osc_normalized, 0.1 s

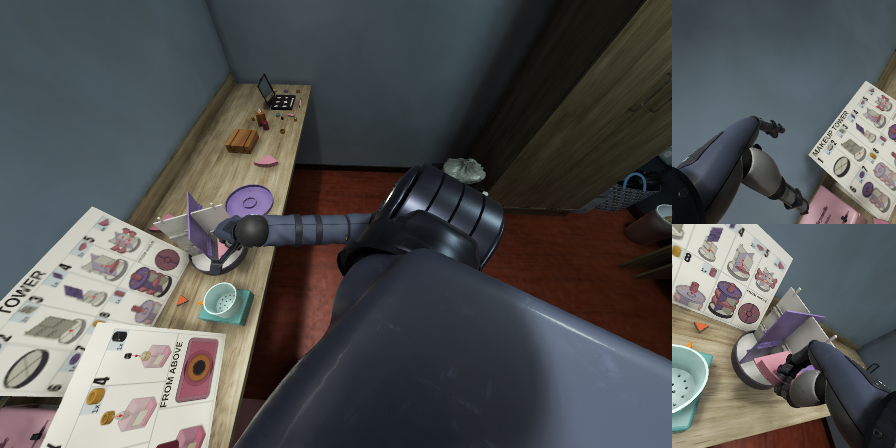R 505 -182 166, 15 -3 -99, 99 0 15, 0, tips 15 41 124, 24 55 125, 6 54 125, -10 43 56, -22 42 50. L 530 329 441, 42 -4 -91, -90 8 -42, 96, tips 15 12 123, 24 -105 124, 6 -106 125, -10 -40 66, -21 -39 60. Base. Head -59 56. Camera 86 -62 752, 29 -48 -83, -86 -51 0

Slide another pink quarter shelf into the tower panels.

[0.036, 0.010, -0.036, 0.000, 0.000, 0.000, 1.00, 0.000, 0.000, 0.000, 0.000, 0.000, 0.000, 0.000, 0.000, 0.000, 0.000, 0.000, 0.000, 0.000, 0.000, 0.000, 0.000, 0.000, 0.000, 0.000, 0.000, 0.000, -1.00, 0.000, 0.000, 0.000, 0.000, 0.000, 0.000, 0.000, 0.000, 0.000, 0.000, 0.000, 0.000, 0.000, 0.000, 0.000, 0.000, 0.000, 0.000, 0.000, 0.000]
